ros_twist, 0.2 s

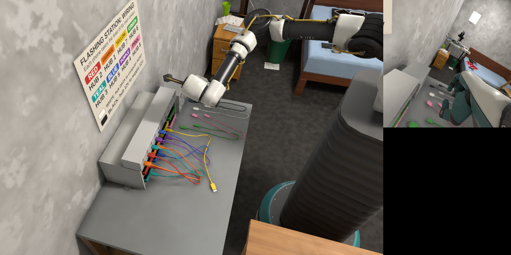R 175 -677 982, -13 -21 -97, -96 -21 17, 11, tips 17 28 107, 17 65 108, 7 44 74, -10 40 66, -21 40 59. Base. Camera 889 -223 1768, -54 -35 -76, -55 84 0

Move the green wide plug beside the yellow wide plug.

twist: {linear: {x: 0.006, y: -0.022, z: -0.074}, angular: {x: -0.11, y: -0.18, z: 0.01}}
gripper: {position: 0.011}
thumb: {thumb_x: 0.000, thumb_y: 0.000, thumb_z: 0.000}
index: {index_x: 0.000, index_y: 0.000, index_z: 0.000}
middle: {middle_x: 0.000, middle_y: 0.000, middle_z: 0.000}
ring: {ring_x: 0.000, ring_y: 0.000, ring_z: 0.000}
little: {little_x: 0.000, little_y: 0.000, little_z: 0.000}
cmd_vel: {linear: {x: 0.000, y: 0.000}, angular: {z: 0.00}}
